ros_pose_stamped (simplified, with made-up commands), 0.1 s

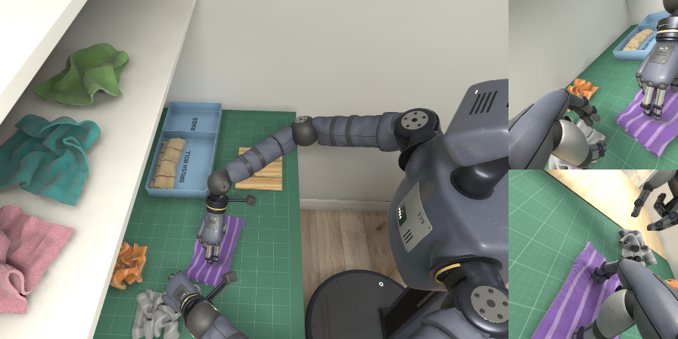R 599 -78 797, 0 0 -100, 21 98 0, 82, tips 15 -1 125, 24 96 126, 6 95 125, -10 40 66, -21 39 59. L 648 96 894, -1 -31 -95, -81 56 -17, 29, tips 15 -25 124, 23 -69 125, 7 -69 125, -10 -40 66, -22 -39 59. Base. Camera 463 447 1840, 3 -63 -78, -100 -4 0
right_pose: {position: {x: 0.5985, y: -0.0782, z: 0.7975}, orientation: {x: 0.104, y: 0.995, z: 0.001, w: 0.001}}
right_gripper: {position: 0.0822}
right_thumb: {thumb_x: 0.0148, thumb_y: -0.0015, thumb_z: 0.1249}
right_index: {index_x: 0.0238, index_y: 0.0962, index_z: 0.1257}
right_middle: {middle_x: 0.0062, middle_y: 0.0952, middle_z: 0.1253}
right_ring: {ring_x: -0.0099, ring_y: 0.0401, ring_z: 0.0658}
right_little: {little_x: -0.0212, little_y: 0.0389, little_z: 0.0591}
left_pose: {position: {x: 0.6483, y: 0.0957, z: 0.8937}, orientation: {x: 0.448, y: -0.881, z: 0.136, w: 0.075}}
left_gripper: {position: 0.0294}
left_thumb: {thumb_x: 0.0148, thumb_y: -0.0250, thumb_z: 0.1239}
left_index: {index_x: 0.0234, index_y: -0.0694, index_z: 0.1254}
left_middle: {middle_x: 0.0067, middle_y: -0.0695, middle_z: 0.1252}
left_ring: {ring_x: -0.0098, ring_y: -0.0402, ring_z: 0.0662}
left_little: {little_x: -0.0217, little_y: -0.0394, little_z: 0.0590}
base: {forward: 0.0000, left: 0.0000, turn_left: 0.000}

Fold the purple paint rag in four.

right_pose: {position: {x: 0.5985, y: -0.0782, z: 0.7977}, orientation: {x: 0.104, y: 0.995, z: 0.000, w: 0.001}}
right_gripper: {position: 0.0775}
right_thumb: {thumb_x: 0.0148, thumb_y: -0.0035, thumb_z: 0.1249}
right_index: {index_x: 0.0238, index_y: 0.0972, index_z: 0.1258}
right_middle: {middle_x: 0.0063, middle_y: 0.0972, middle_z: 0.1253}
right_ring: {ring_x: -0.0099, ring_y: 0.0401, ring_z: 0.0668}
right_little: {little_x: -0.0212, little_y: 0.0389, little_z: 0.0601}
left_pose: {position: {x: 0.6483, y: 0.0958, z: 0.8937}, orientation: {x: 0.448, y: -0.881, z: 0.136, w: 0.075}}
left_gripper: {position: 0.0297}
left_thumb: {thumb_x: 0.0149, thumb_y: -0.0248, thumb_z: 0.1239}
left_index: {index_x: 0.0234, index_y: -0.0694, index_z: 0.1253}
left_middle: {middle_x: 0.0066, middle_y: -0.0696, middle_z: 0.1252}
left_ring: {ring_x: -0.0098, ring_y: -0.0401, ring_z: 0.0665}
left_little: {little_x: -0.0213, little_y: -0.0396, little_z: 0.0587}
base: {forward: 0.0002, left: 0.0000, turn_left: 0.000}
